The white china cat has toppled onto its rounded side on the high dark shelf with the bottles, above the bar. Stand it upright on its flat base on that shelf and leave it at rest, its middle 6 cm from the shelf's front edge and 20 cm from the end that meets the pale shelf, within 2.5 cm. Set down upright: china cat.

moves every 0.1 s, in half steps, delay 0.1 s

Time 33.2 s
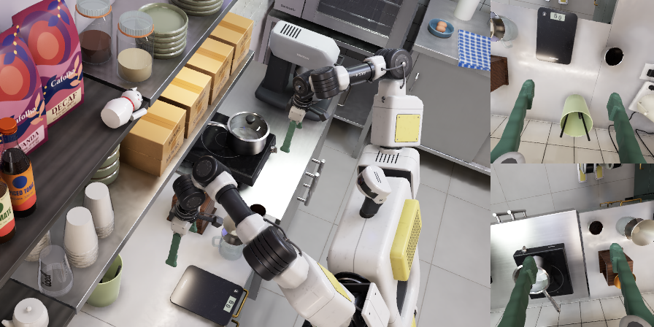C547 R601882635500600500463500407124e671804658 L513888514500600500462500407124e564811462

hold
R500494500 L500494500
R502480501e505482497 L501480498e506482500
R502464499501500502500e506466500 L502462499501500502500e509464498
R502450499e504456499 L502446501e512452501
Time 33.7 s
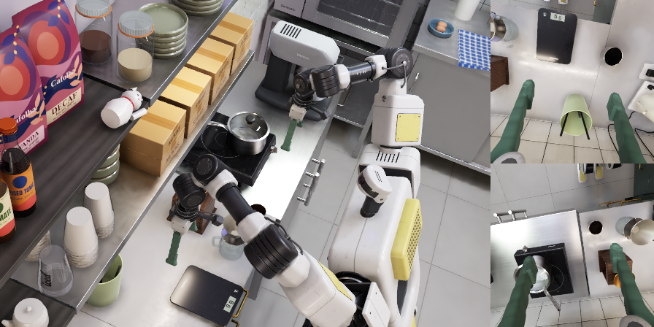C547 R601877635499600500463500407124e672800657 L513883514499600501462500407124e566807462

R504442499e501454496 L504440499e512452509
R502440499499500502500e502454494 L502438499499500502500e515450512
R500450500e501460498 L500450500e514454510
R502458501e502462501 L500458500e510460509
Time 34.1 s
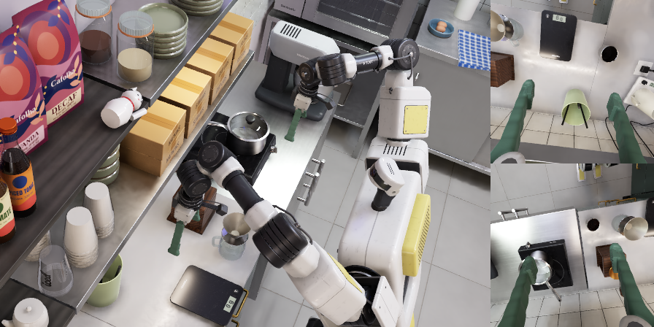C547 R602865635498600500463500407124e673790657 L513870513498600501462500407124e569796464

R507446498501500504500e516454494 L500456500e512460509
R517424492504500509500e539444486 L500456500e515460512
R528408489507500514500e558438478 L502460499e516464517
R535404487506500516500e569438475 L502464499e517468523
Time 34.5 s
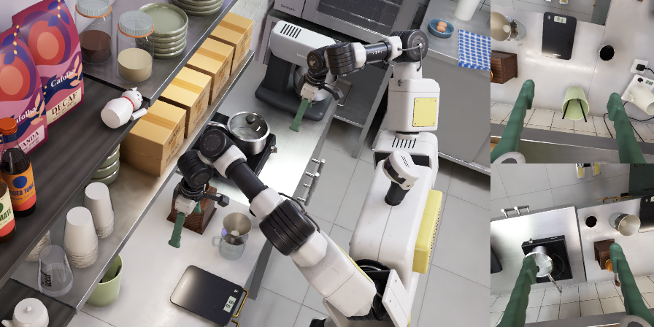C547 R605849634492600503463500407124e680779654 L513861513498600501462500407124e572787467

R535412487507500514500e567442475 L499474502e517476529
R523438490504500509500e551454481 L495492503499500498500e514488533
R507474496501500504500 L491510504499500496500e505504526
L491516504
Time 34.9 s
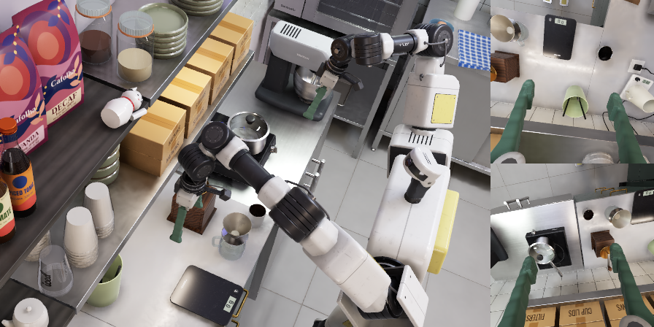C547 R610836631484599506463499407124e691769650 L514858513500600500462500407124e575785474

hold
hold
L505490497
L507486498501500504500
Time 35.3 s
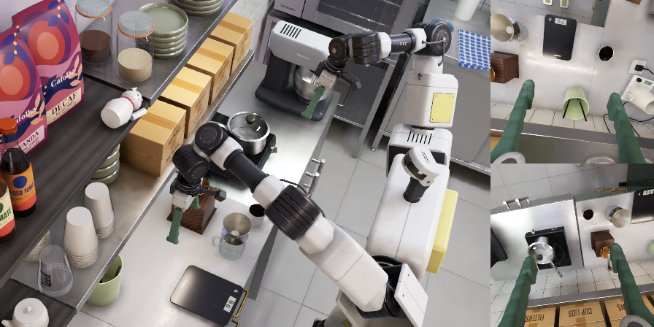C547 R609836632484599506463499407124e691770650 L512859514501600500463500407124e574785474

L504450499507498514500e530460458
L502410501512496526500e551436427
L502388501516496531500e556440416
L504386499519496530500e549456420
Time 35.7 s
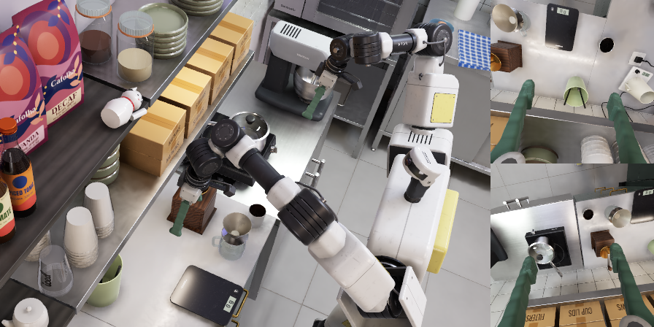C547 R609836632484599505463499407124e691770650 L513844514485599507464501407124e583775462

L504384501521496529500e545466425
L501386502521496529500e542474431
L499388504524498527500e538480438
L496388505524498527500e541482441
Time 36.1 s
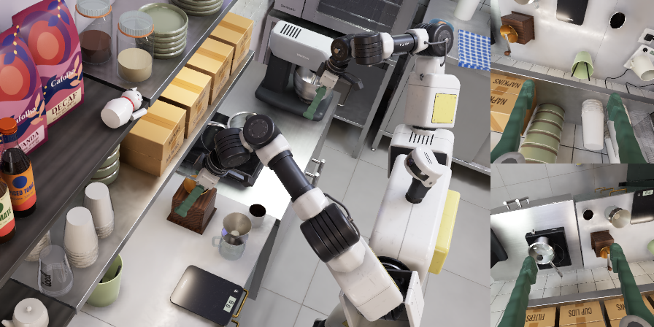C547 R610836632484599506463499407124e691770650 L513819514464591522466509406124e592769448

L497386503524498527500
L501384504524498527500
L501384502524498525500e516502455
L501386502524500525500
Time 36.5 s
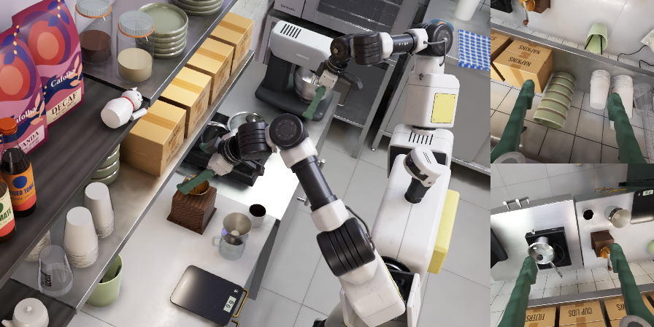C547 R610836632484599506463499407124e691770650 L513795515447577536465518408124e598768438

L497388503524500527500
L497386503522498527500
L501386502521496529500e512500480
L504384501521496529500e505504483
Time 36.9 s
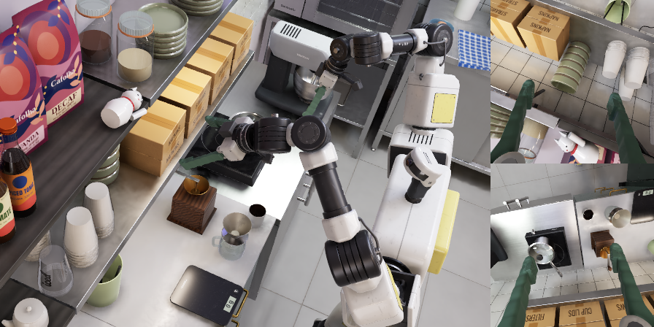C547 R610836632484599506463499407124e691770650 L513771516433558546461526411124e602767433

L502386499519496528500e503502490
L503384497517496529500e504496499
L505386495515494529500e507494504
L506388493512492530500e506492510
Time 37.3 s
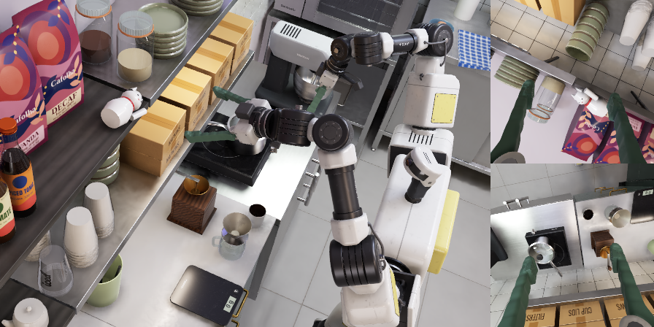C547 R610836631484599506463499407124e691770650 L514746515422538550459529414124e603767432

L510388492511490530500e507488519
L513386489509488529500e512486524
L514390485505484528500e513484535
L518388480505482528500e514482541
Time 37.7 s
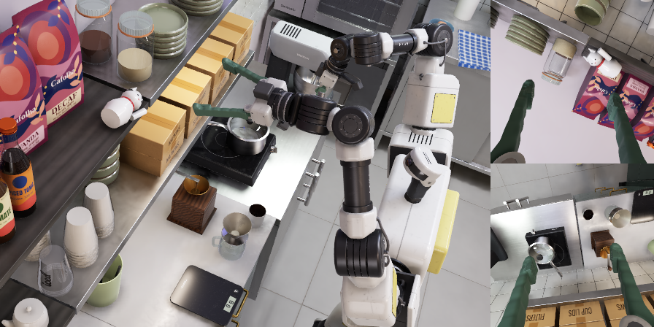C547 R610836632484599506463499407124e691770650 L516722512412518544461525412124e605764438

L521388477503480526500e520480549
L520396472502478523500e522480558
L521408470501476519500e526480565
L519424470503476513500e528482572
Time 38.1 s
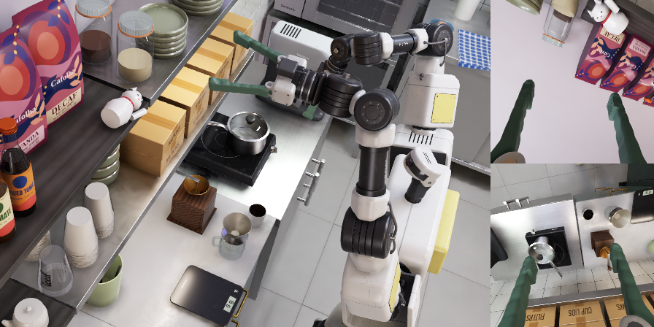C547 R610836632484599506463499407124e691770650 L521700506405502531471521407124e610759450

L512442472504476507500e533484577
L492480477504474499500e530488579
L476512483508474492500e529492583
L460546495512478485500e504502568
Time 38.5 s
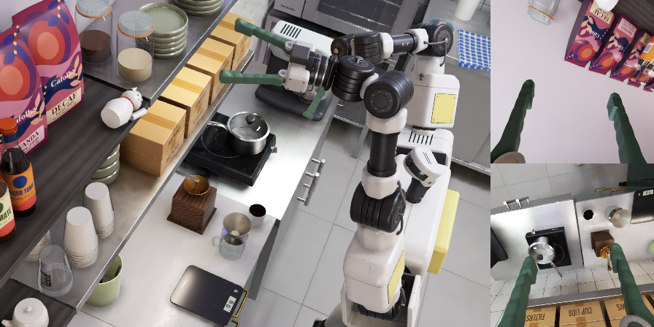C547 R610836631484599506463499407124e691770650 L520695501401502514487525404124e617757467

L447572511513482483500e476512541
R498500499 L435592520510488480500e457518521
L434594521509492482500e453518514
L439590525509494482500e455522515
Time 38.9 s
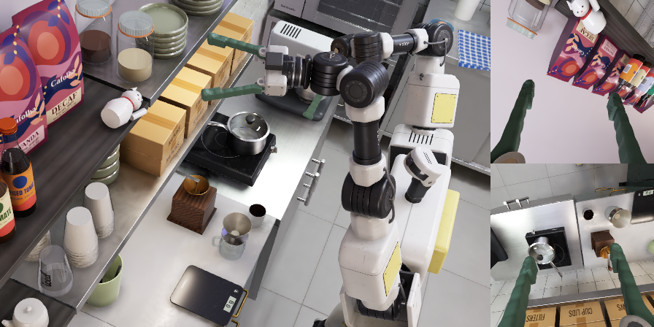C547 R610836632484599506463499407124e691770650 L508711505401515505500534406124e610760473

L440592529507494483500e455524521
L444586532509496484500e465520524
L444590532507496483500e464524527
L448580530506496485500e467526530
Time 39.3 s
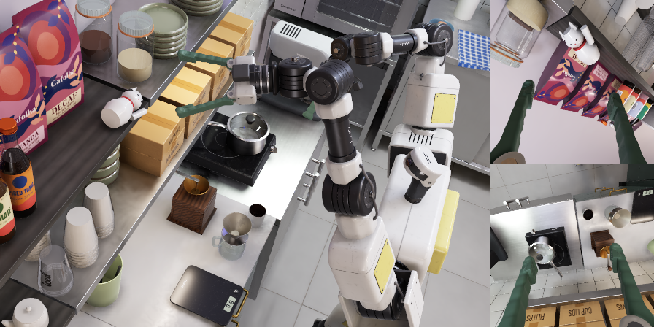C547 R610836632484599506463499407124e691769650 L495730511404526502508538408124e601765478

L452572524503496488500e473522530
L469544514502498492500
L490514506
hold
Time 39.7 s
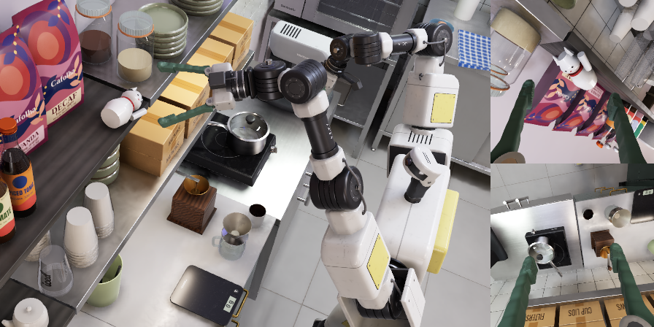C547 R609836632484599506463499407124e691769650 L488741515405532501512539409124e598768483

hold
hold
hold
hold
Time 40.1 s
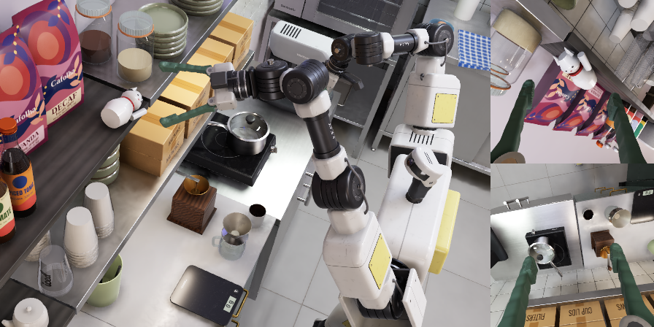C547 R610836632484599506463499407124e691769650 L489741515405532501512539409124e598768483

L496502501
L498500499
hold
hold
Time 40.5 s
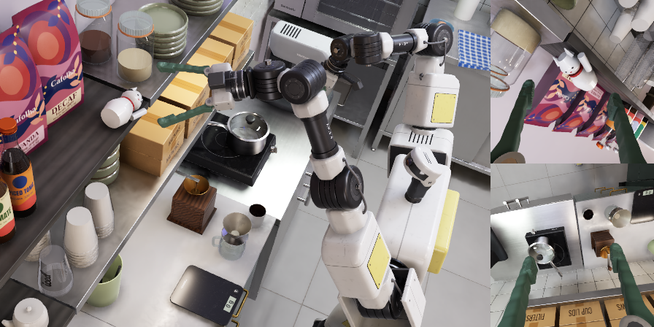C547 R610836632484599506463499407124e691769650 L488741515405532501512539409124e598768483

hold
L496488501501500502492e505500512
L490490499502498501500e516500533
L488512499500496494500e518500534
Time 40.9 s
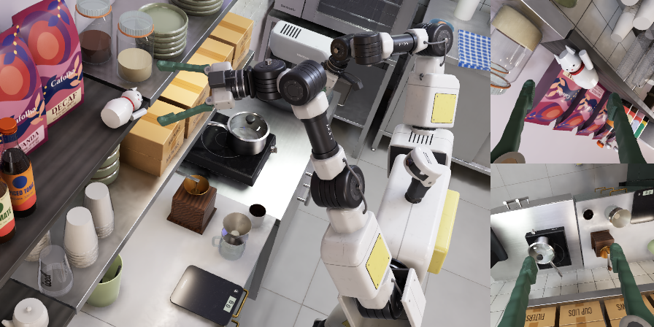C547 R610836632484599506463499407124e691770650 L487740514405532501513540409116e599768487

L487522503498496493500e498504508
L485516500499496496500e476508483
L482508491501494496488e469510475
L469512485503488497500e470514490
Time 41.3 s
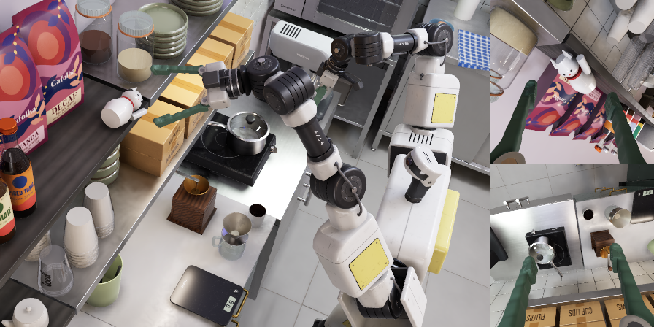C547 R610836632484599506463499407124e691770650 L484743514407536498517539410109e597770485

L459520485501484498481e466522501
L449524488499484498500e456532502
L444522491498484499500e451538505
L444524491500486500500e455540506
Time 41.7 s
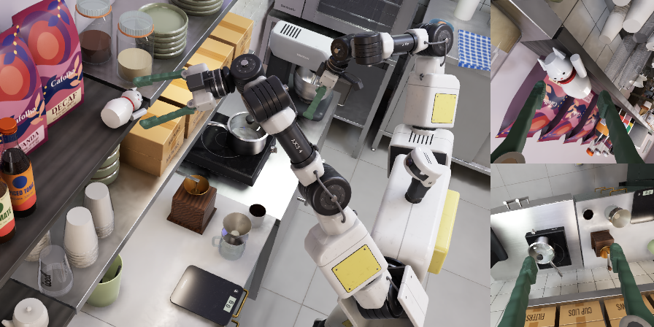C547 R610836632484599506463499407124e691770650 L474748511409539487529538412090e588776486

L451518491500490500500e464532509
L463512490500494500500e472526505
L474512495500498500484e475524501
L488502499e479514494
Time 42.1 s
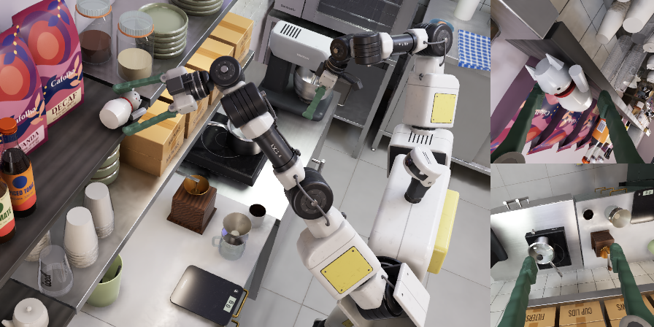C547 R610836632484599506463499407124e691770650 L466752509410540483534538414090e582781487

L490506508499506502500e478516488
L482502512499518502500e472514474
L473504509498530499500
L471506507498536499500
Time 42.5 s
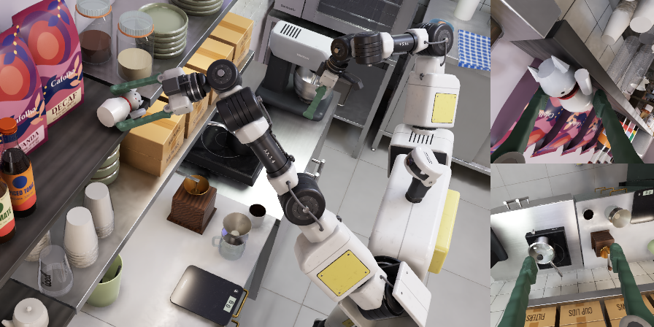C547 R610836632484599506463499407124e691770650 L463751511408539493523539411074e578784483

L476504506500536500500e476510458
L484504504500536500500e476514458
L493502502500536500500e482508458
L498498499500536500500
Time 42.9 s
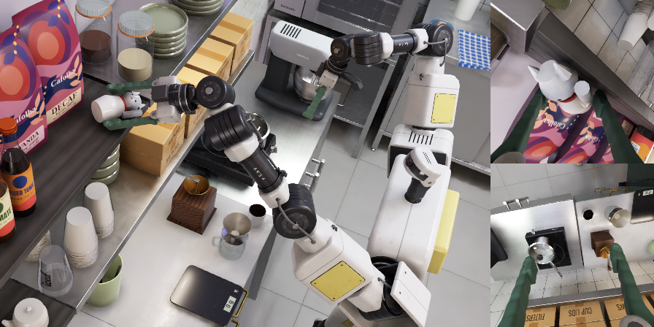C547 R610836632484599506463499407124e691770650 L460752512410539517499539408074e574786474

L502498501500532500506e498496468
L502498501500518500500
R500500500 L499500502
hold
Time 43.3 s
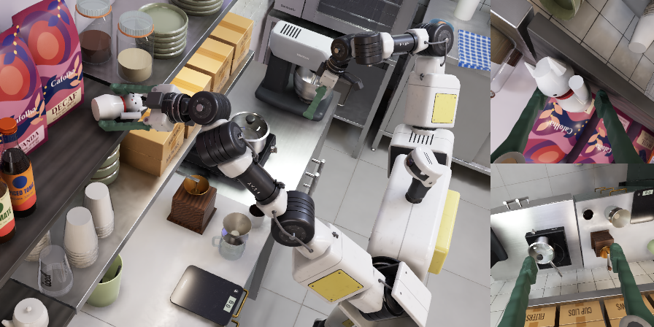C547 R610836631484599506463499407124e691769650 L460752512413539530486539409080e574785470

L499500502498496501510
L499498502498484501500
L499498498497474503500
L499500498497470503500
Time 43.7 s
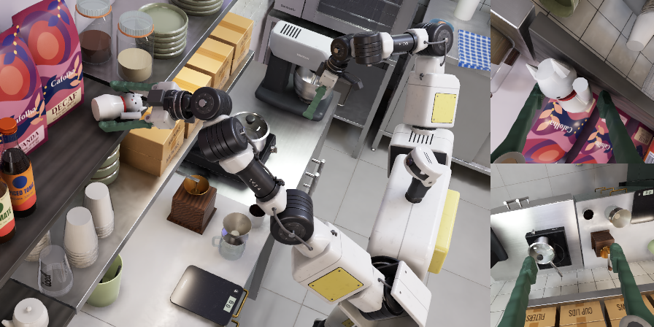C547 R610836632484599506463499407124e691769650 L460751512410538520495537407090e573787473

L501500498497468503500
L502500501497468503500
L502500501496470505500
L500500500496470505500
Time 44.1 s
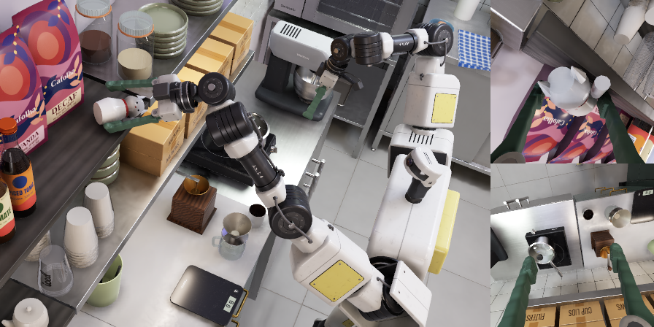C547 R610836632484599506463499407124e691769650 L460752512407536499515535407090e573789480

L499500498497474503500
L501498498499484502500
hold
hold
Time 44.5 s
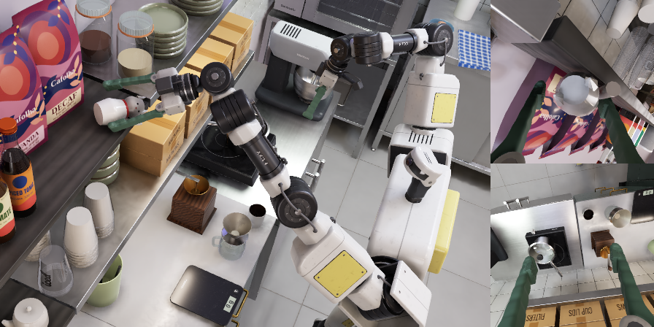C547 R610836632484599506463499407124e691769650 L460751512407534487526534410090e575788485

hold
hold
hold
L501500502
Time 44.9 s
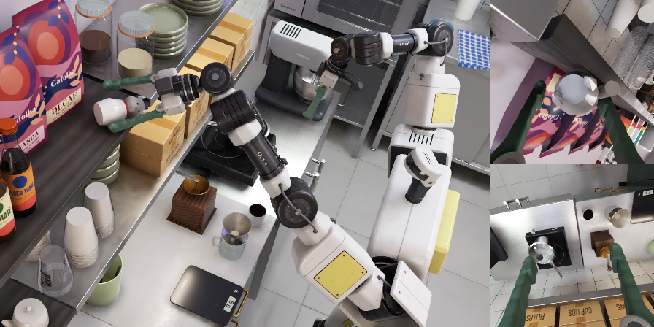C547 R610836632484599506463499407124e691769650 L460751511407534487525534410090e575788485

L503498503
hold
hold
hold
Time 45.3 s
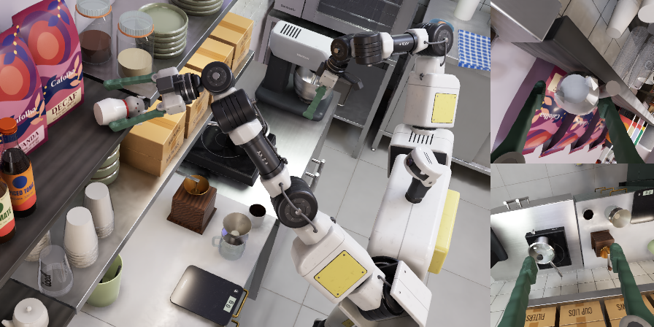C547 R610836632484599506463499407124e691769650 L460751512407534487525534410090e575788485

L502504486502512492496
L504508476502520486486
L504506478503516488500
L502506492502506494477
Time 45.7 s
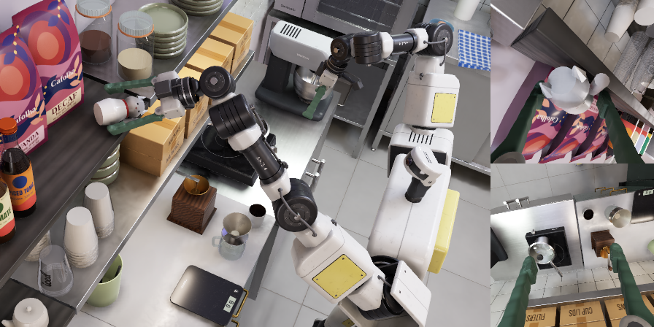C547 R610836632484599506463499407124e691769650 L461752508409540496519534408079e576786481

L502506501
L500504506
L499504504
hold
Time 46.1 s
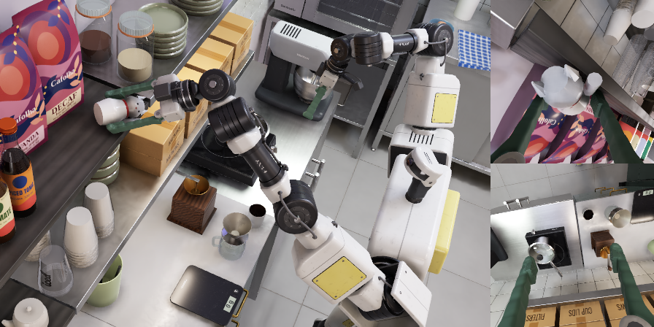C547 R610836632484599506463499407124e691769650 L461753509409541496519534408066e575786480

hold
L500502500500500500481
hold
hold
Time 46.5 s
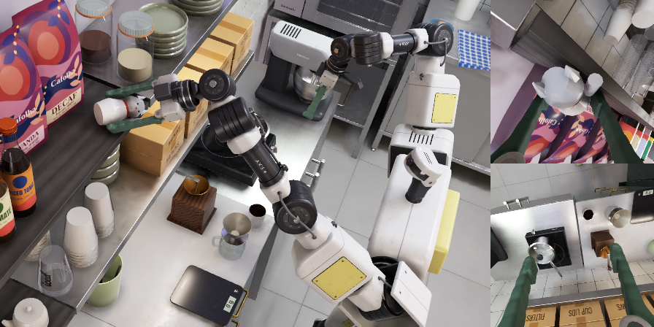C547 R610836632484599506463499407124e691769650 L461753508409541496519534408063e575786480

hold
hold
hold
L498498499502500501500
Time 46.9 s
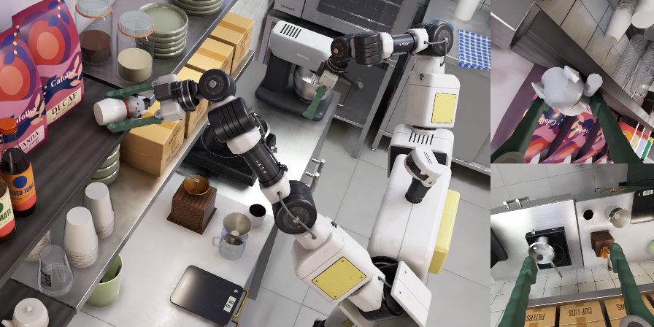C547 R610836632484599506463499407124e691769650 L461753509409541496519534408060e575787480

L498486499510498501500
L499474498520494501500
L503472497528490503500e507494506
L501482496532488503500e488512497
